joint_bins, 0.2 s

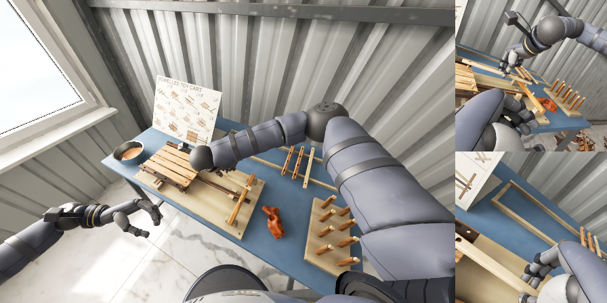R joints 91 11 -108 104 60 -99 135, 492 -31 78, 0 -1 -100, 77 -64 1, 10, tips 15 34 124, 24 58 125, 6 58 125, -10 43 56, -22 41 51. L joints -9 68 -17 111 146 -63 -31, 296 195 114, -59 -73 -33, -73 66 -16, 20, tips 15 -29 124, 21 -64 126, 4 -64 125, -12 -65 122, -28 -67 110. Torso joints 668. Base. Camera 130 -9 580, 68 -8 -73, -11 -99 0

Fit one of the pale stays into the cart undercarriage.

128 128 128 128 127 128 128 0 128 128 128 128 128 128 128 128 128 128 128 128 128 128 128 128 128 128 128 128 128 128 53 128 128 128 128 128 128 128 128 128 128 128 128 128 128 128 128 128 128 128
